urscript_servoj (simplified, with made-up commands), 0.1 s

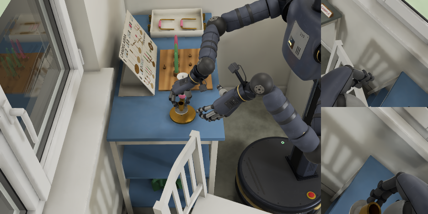R joints 71 10 -79 82 34 -88 79, 615 16 187, 0 0 -100, 98 -19 0, 23, tips 15 27 125, 24 65 125, 6 65 126, -10 40 58, -21 40 52. L joints 44 47 -14 118 63 -90 102, 551 218 394, 25 -80 -55, -75 -52 42, 96, tips 15 12 123, 21 -106 124, 4 -106 125, -13 -107 122, -28 -104 102. Torso joints 768. Base. Camera 842 1123 1332, -9 -69 -72, -98 18 -6
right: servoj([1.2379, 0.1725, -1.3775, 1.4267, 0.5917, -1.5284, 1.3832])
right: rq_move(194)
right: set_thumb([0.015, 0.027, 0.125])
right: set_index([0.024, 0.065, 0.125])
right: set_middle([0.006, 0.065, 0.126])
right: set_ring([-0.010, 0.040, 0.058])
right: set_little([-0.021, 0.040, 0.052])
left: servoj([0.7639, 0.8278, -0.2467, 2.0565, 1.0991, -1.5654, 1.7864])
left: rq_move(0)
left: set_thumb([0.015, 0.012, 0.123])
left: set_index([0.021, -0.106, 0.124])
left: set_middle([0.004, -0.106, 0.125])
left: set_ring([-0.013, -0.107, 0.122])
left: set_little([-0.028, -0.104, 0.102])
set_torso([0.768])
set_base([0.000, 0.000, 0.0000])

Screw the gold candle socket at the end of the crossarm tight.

right: servoj([1.2268, 0.0266, -1.3342, 1.2560, 0.5327, -1.7693, 1.6654])
right: rq_move(231)
right: set_thumb([0.015, 0.029, 0.125])
right: set_index([0.024, 0.064, 0.125])
right: set_middle([0.006, 0.064, 0.126])
right: set_ring([-0.010, 0.040, 0.059])
set_base([0.000, 0.000, 0.0003])
